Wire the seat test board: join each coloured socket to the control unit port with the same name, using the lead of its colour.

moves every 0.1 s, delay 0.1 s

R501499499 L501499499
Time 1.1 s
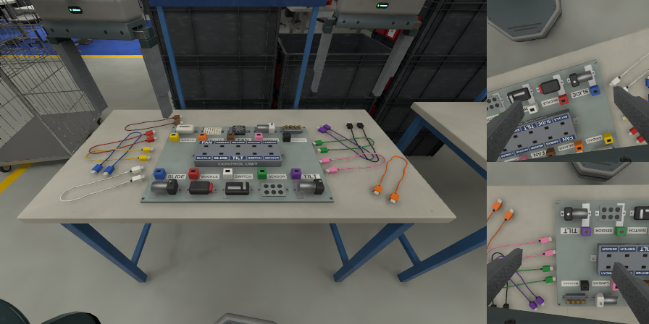C545 R561552364500600500401500515128e617499302 L448550340500600500401500515128e372498305 E509545

R500497499 L500497499
R500492499e499495502 L500492499e501494502
R500485498e499487502 L500485499e501486502
R501477498e499479502 L501477498e501478502
R501470498e498474501 L501470498e502473502
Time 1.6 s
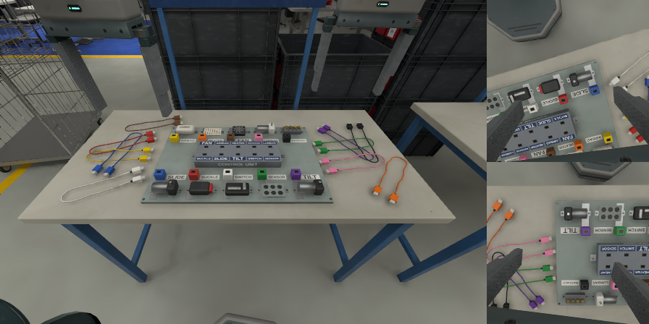C545 R561551364500600500401500515128e617499301 L448550340500600500401500515128e372498305 E509545

R501466498e497472501 L501466498e502471501
R500467499e497472502 L501467499e502471501
R500469499e498473502 L501469499e502472502
R501471499e499473502 L500470499e501472502
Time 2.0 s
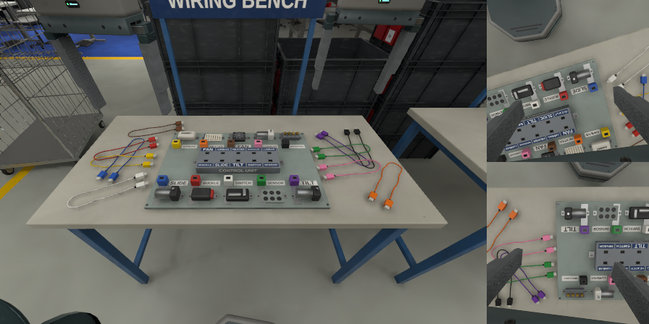C545 R561550364500600500401500515128e617498301 L448549340500600500401500515128e372498305 E509545

R501471499e499473502 L500471498e501472502
R501471498e499473502 L500471498e501472502
R501471498e499473502 L501471498e501472502
R500471498e499473502 L501470499e502472502
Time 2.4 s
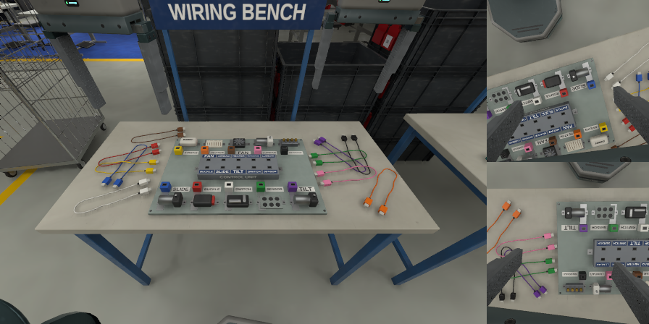C545 R561550364500600500401500515128e617498301 L448549340500600500401500515128e372498305 E509545

R501472499e499473502 L501472499e501472502
R500471499e499472502 L501471499e501472502
R501470499e499472502 L500470498e501471502
R500472498e500473502 L500472498e501472502
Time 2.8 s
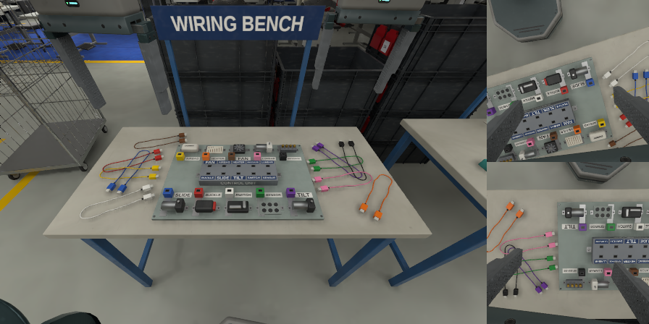C545 R561550364500600500401500515128e617497301 L448549340500600500401500515128e372497305 E509545

R500478498e501476502 L500478498e500475502
L501486498
R501494499 L501493499
hold
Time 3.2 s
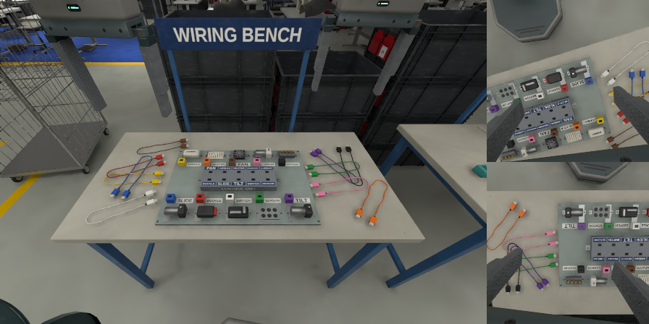C545 R561551364500600500401500515128e617498301 L448550339500600500401500515128e372497305 E509545

hold
hold
hold
hold
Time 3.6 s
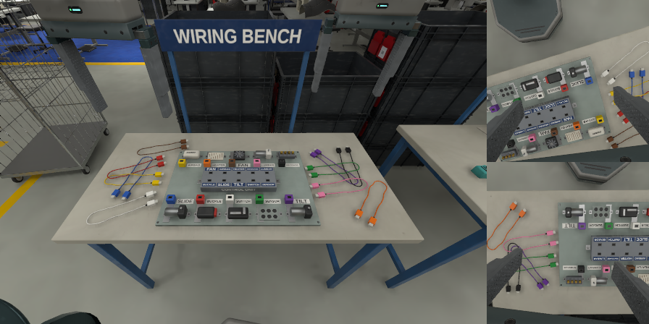C545 R561552364500600500401500515128e617499301 L448550340500600500401500515128e372498305 E509545

B504503502
B512509505
B522517510
B532525514
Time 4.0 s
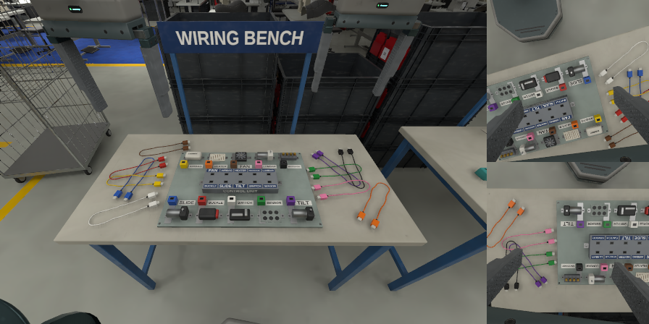C545 R561551365500600500401500515128e617499302 L448549340500600500401500515128e372498307 E509545

B540531517
B546536519
B548538521
B549539522
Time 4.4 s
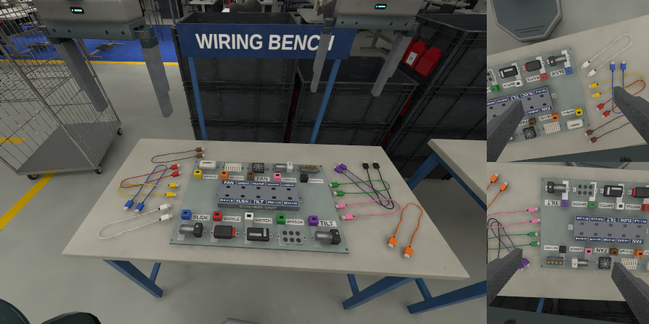C545 R561552365500600500401500515128e616499302 L448550340500600500401500515128e372498306 E509545

B548538522
B545536520
B540532518
B533526515
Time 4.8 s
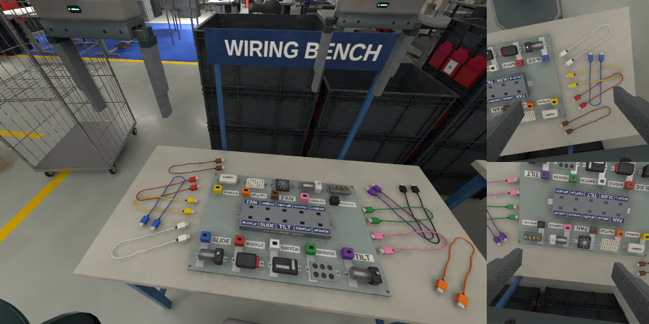C545 R561552364500600500401500515128e617499301 L448550339500600500401500515128e372498305 E509545

B525519511
B515511507
hold
hold
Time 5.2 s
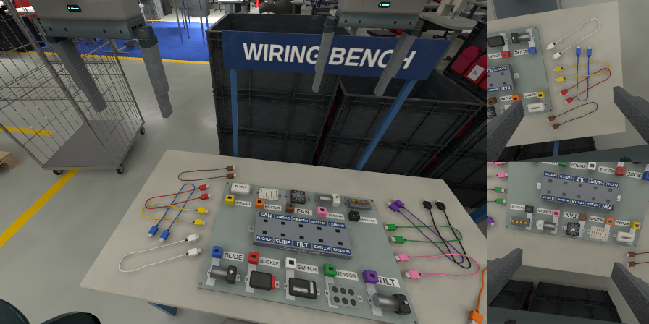C545 R562552363501600499401501515128e619498299 L448550339500600499401500515128e373498303 E509545

hold
hold
hold
hold
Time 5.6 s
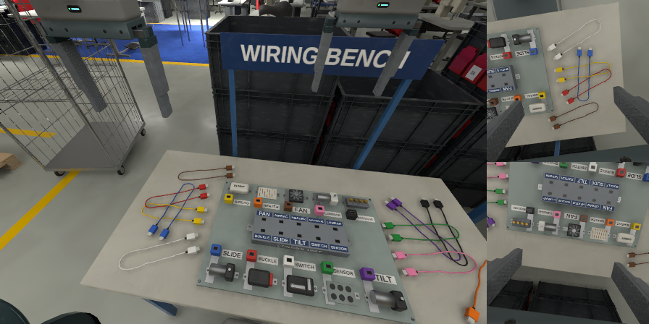C545 R561551364500600500401500515128e616499302 L448550340500600500401500515128e371498306 E509545

hold
hold
hold
R501499497 E496503
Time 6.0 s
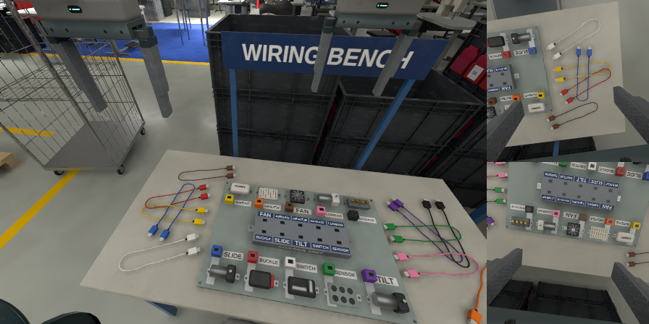C545 R561552364500600500401500515128e617499301 L448550339500600500401500515128e372498305 E509545

E477515
E451532
L500500500 E429546
E428547
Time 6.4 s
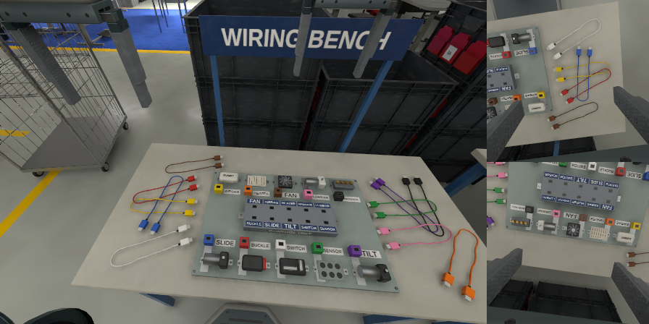C549 R545551371500600500400500504128e608498316 L436549334500600500400500504128e364497291 E502549

E448533
hold
hold
hold
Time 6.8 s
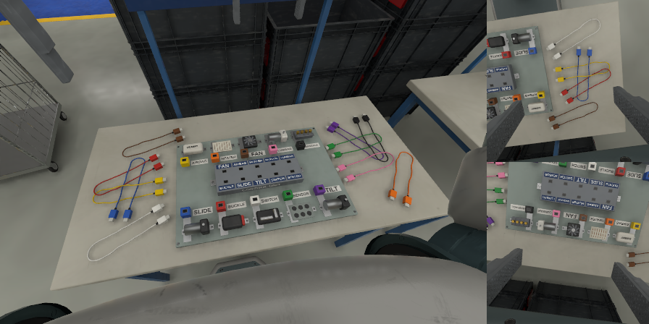C557 R515549379500600500402500483128e589495338 L416547320500600500402500482128e355495262 E490557

hold
hold
hold
L502506501498496500493
L502513503497492499486
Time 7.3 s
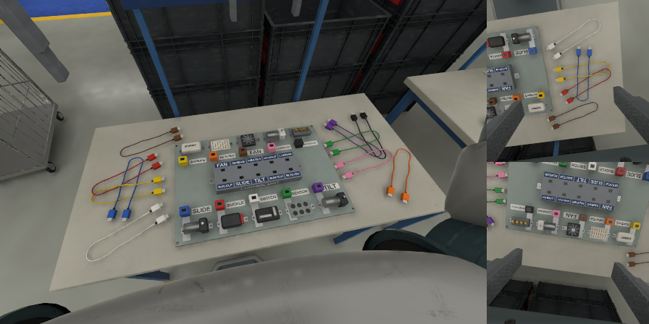C557 R513549380500600500402500481128e587495340 L415547319500600500402500481128e355495261 E489557

L502524506494486498500
L502533509492482497493
L502539511491478497500e501512519
L502541512491477496493e501513519
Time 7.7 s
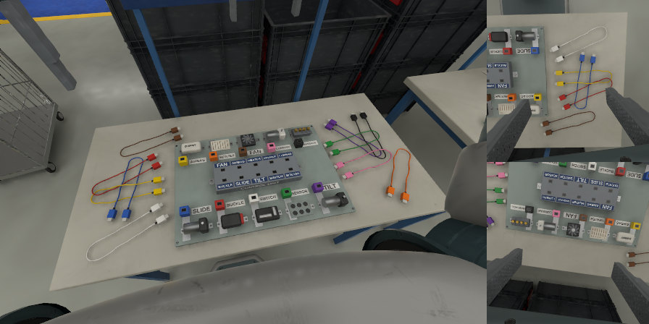C557 R513549380500600500402500481128e587495340 L416555321503600493406500467107e355497264 E489557

L502541511491476496500e500515518
L503541511491476495493e498518517
L503542511492476494500e496520515
L503542512492476493493e495522514
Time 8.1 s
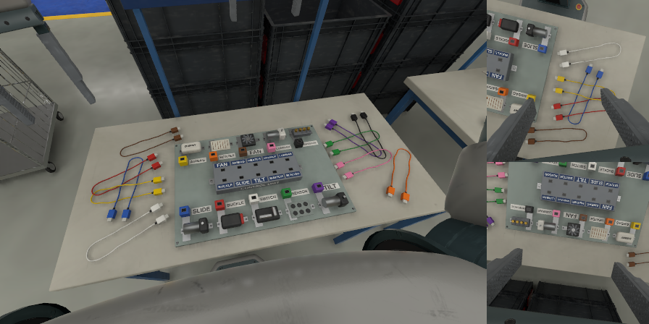C557 R513548380500600500402500481128e587495339 L416568325510598484418500443093e355501269 E489557

L502542512493476493500e494523511
L502542512493476492493e493525509
L502542512494477492500e492526507
R503500499500500500486 L502542512494477491493e491527505
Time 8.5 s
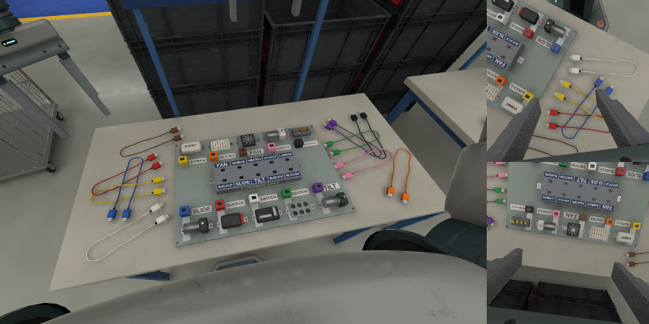C558 R513549380500600500402500481128e587495339 L417582329523595480435500424079e353508272 E489557

R510506499502500500500 L502542512495476491500
R520515499505500501473 L502542512495476491493
R534526498510500502500 L502541512496476491500
R547535498513500503486 L503541512496476491493
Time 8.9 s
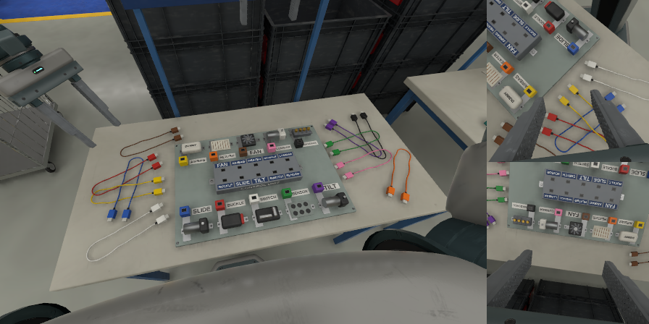C558 R517551380500600503402501481101e590496339 L417595333537591482457500410065e350517273 E489557

R555541497515500503500 L503541512497476490500
R559544498516500503487e569530477 L503542512498476490493e490529493
R558546498516500503500e568533473 L502542512499476490500e489531491
R558546498516500504486e567536469 L501542512499476490494e488537488
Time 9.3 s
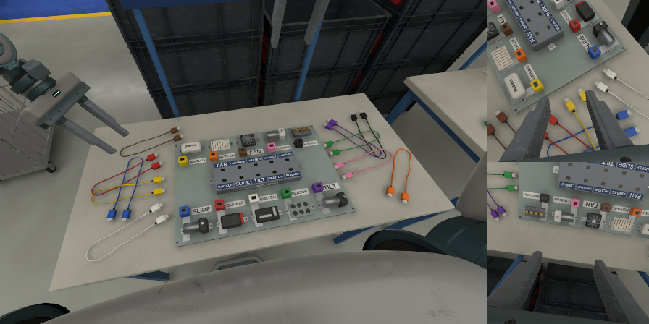C557 R533564380497598519402501482074e610503334 L417609337550586490482500402051e346526271 E489557

R557546497516500504500 L501542512500476489500
R557546497516500503487 L501542512501476489500
R557546497516500503500 L501542512502476489500
R558546497516500503486 L501542512502476490500
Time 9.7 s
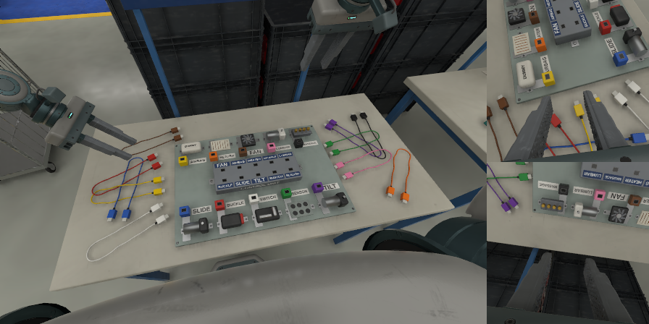C557 R551579380493593536402500482047e632516323 L418622342561579504507500400045e342538267 E489557

R558545498516500503500 L501542512503476490500
R558545497516500503500 L501541512503476490500
R558545498516500503500 L500541513504476490500
R557545497516500503500 L500541513505476490500e498529492
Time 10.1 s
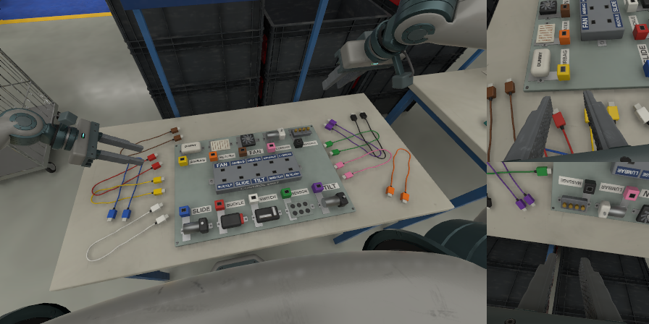C557 R569594380490585552402500482033e649533307 L418636346566572523533500406045e340548263 E489557

R553542498515500502500 L500538512505477491500e499529493
R548538497514500502500 L500535511505480493500
R538530498511500501500 L499529510504485495500
R529522498509500501500 L499524508502490497500
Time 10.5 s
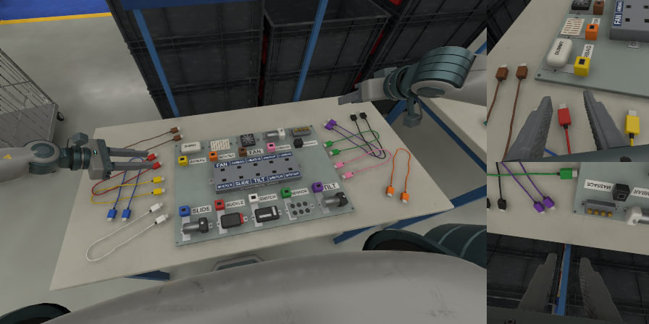C557 R585607380488575565402500481033e660547287 L418648350565564542554500416045e339557261 E489557

R518513498 L499516505
hold
hold
hold
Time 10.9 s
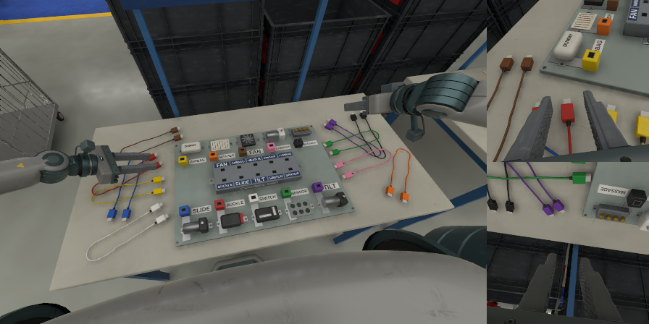C557 R591612379487571569402500481033e663551277 L418653352563562546559500420045e340562261 E489557

L501499499
R500499499
hold
hold
hold
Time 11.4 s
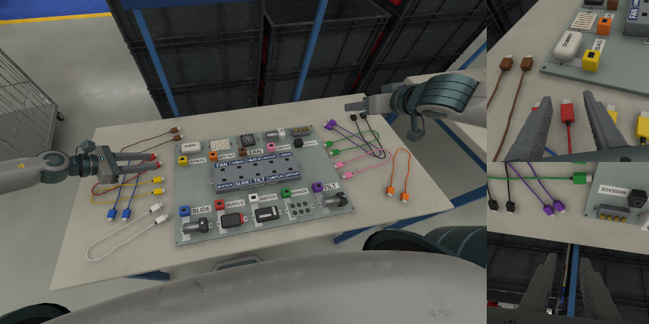C557 R591612379487571569402500481033e663551277 L418653352563562546559500420045e340562261 E489557

R499498499 L500498498
hold
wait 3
R499497500
R496494504502498500500
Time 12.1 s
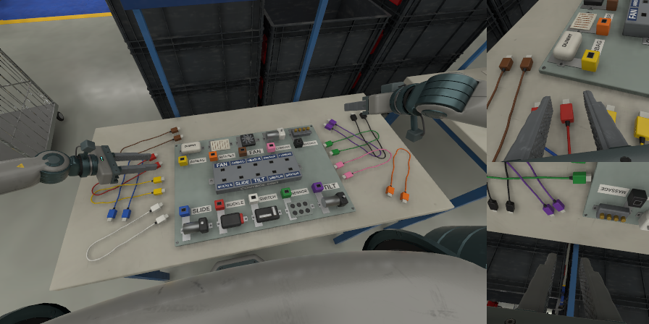C557 R591612379487571569402500481033e663551277 L418653352563562546559500419045e340562261 E489557

R491489510505496500500
R485483516509494500500
R478476522512491500500
R470469527515488500500
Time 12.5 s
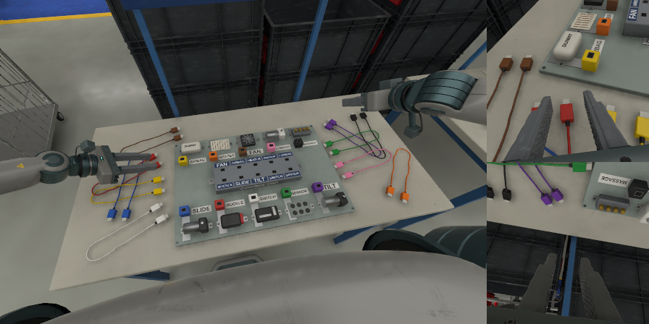C557 R588609383484567573403502477033e663551279 L418653352563562546559500420045e340562261 E489557

R461462530518484500500
R452456530520481500500
R443451528522478500500
R434446524524474499500e487489531
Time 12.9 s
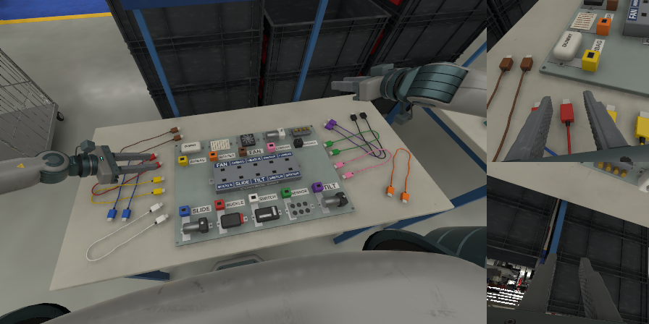C557 R576597393471552580408508462033e661549285 L418653352563562546559500420045e340562261 E489557

R425444517526470498500e486487534
R417443507528467497500e483487537
R411446495528464496500e483488537
R407452482528460495500e480489539
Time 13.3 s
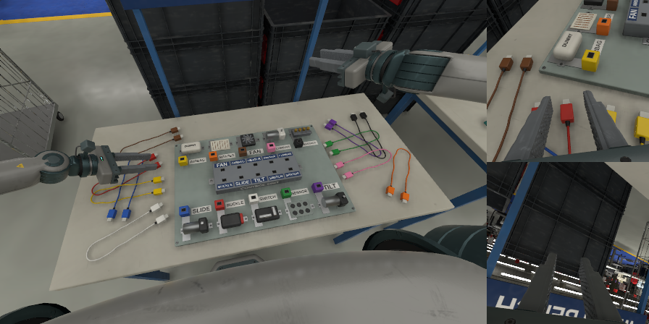C557 R552580399447531579424524439033e657545295 L418653352563562546559500420045e340562261 E489557

R405460469527457492500
R407471456527455490500
R412483444526454487500
R421497436525453485500e468493543
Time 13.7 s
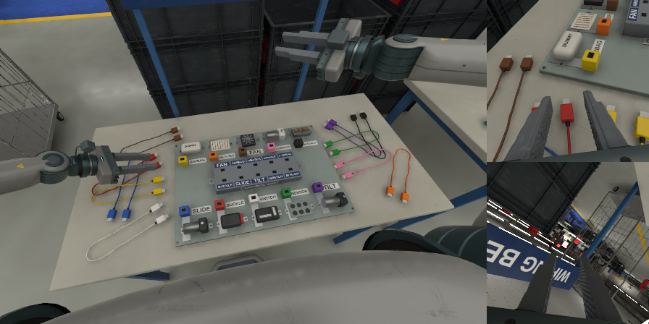C557 R523568390417517554460550423033e650542307 L418653352563562546559500420045e340562260 E489557

R431510431525452482500e466493543
R444525430524453479500e466495541 L500499499
R459538433523454476500e462494541
R473549439522456473500e462495539
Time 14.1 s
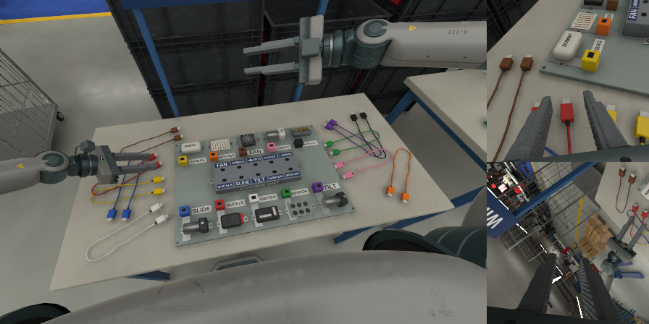C557 R503569371404524517505571429033e641539320 L418653352563562546559500420045e340562260 E489557

R487555448521458471500e460496538
R500559459521461470500e458496536
R510559473521464469500e458498534
R518557486521468468500e459497531
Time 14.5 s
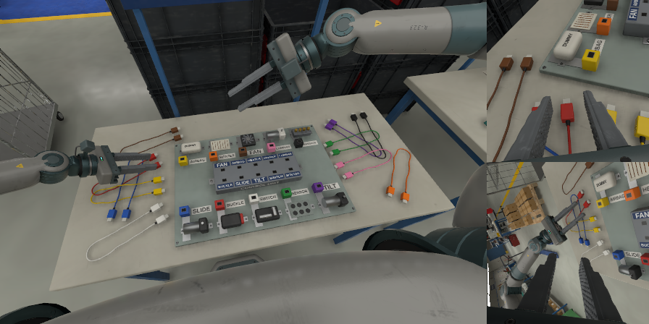C557 R496588353419555480559574466033e629537331 L418653352563562546559500420045e340562260 E489557

R524552498520471468500e459498529
R527546508520475469500e461500526
R528539516519478470500e461499524
R528532523519482472500e464501521
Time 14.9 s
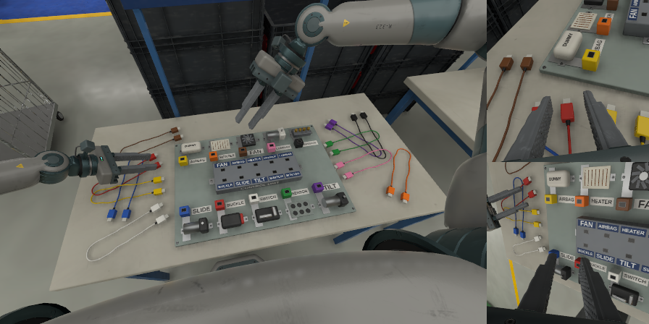C557 R503605352450583474585552504033e618536340 L418653352563562546559500420045e340562260 E489557

R526524527518485474500e464498519
R524517528517488476500e469500516
R521511528515490479500e471500514
R518506525513492482500e474502512
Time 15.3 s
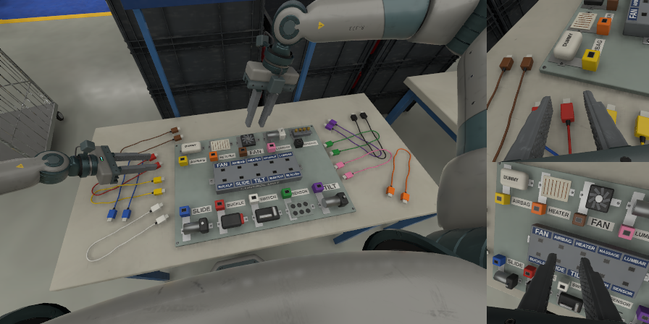C557 R511613360479597486594524526033e607536346 L418653352563562546559500420045e340562260 E489557

R515503523511494485500e480500509
R512501518510496488500e481502508
R509500514508497491500
R506499509505498494500
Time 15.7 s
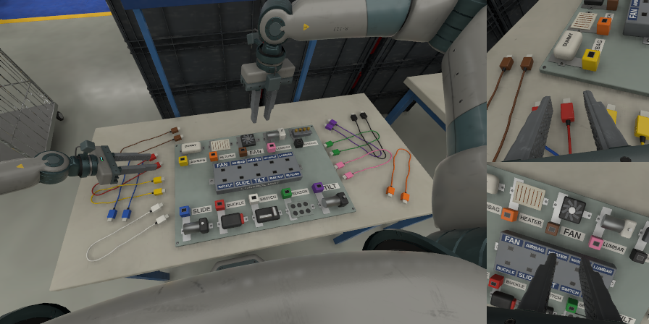C557 R515614367496600497594505534033e601537349 L418653352563562546559500420045e340562260 E489557

hold
hold
hold
hold
hold
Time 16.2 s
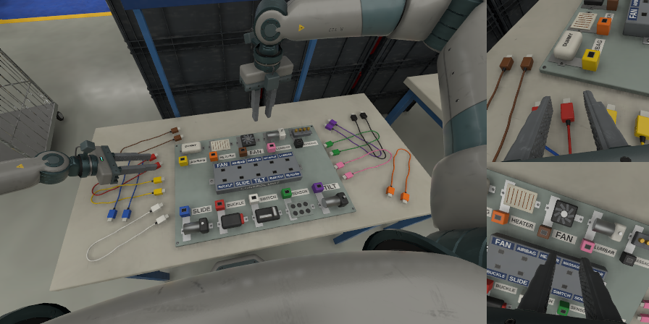C557 R516614369500600500594500535033e599536350 L418653352563562546559500420045e340562260 E489557

hold
R502499498
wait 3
L501507501500501500489
L501516503500502500500
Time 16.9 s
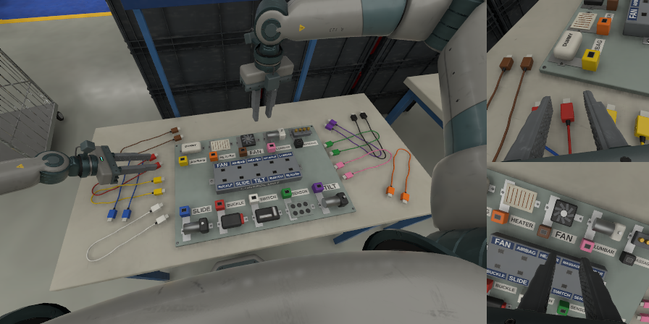C557 R516614369500600500594500535033e599536350 L418653352563562546559500419045e340562260 E489557

L501520503
L500519502501502500500
L500514500
L500509499
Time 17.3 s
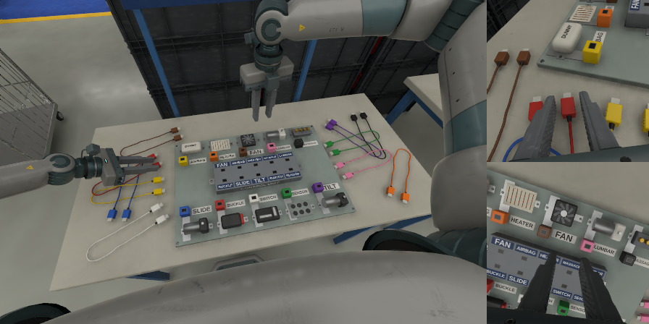C558 R516614369500600500594500535033e599536350 L418659353564562545558500418034e341567261 E489557

hold
hold
hold
L501500499500500500466
hold
